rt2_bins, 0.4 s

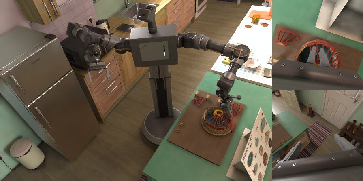R 445 -381 531, 75 16 -64, 37 -91 20, 110. L 470 513 167, 15 32 -93, 91 -42 0, 14. Base. Camera 1461 110 1437, -69 -17 -70, -9 98 -15

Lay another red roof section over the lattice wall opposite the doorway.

0 128 128 128 128 128 128 0 67 163 109 128 127 133 222 128 128 128
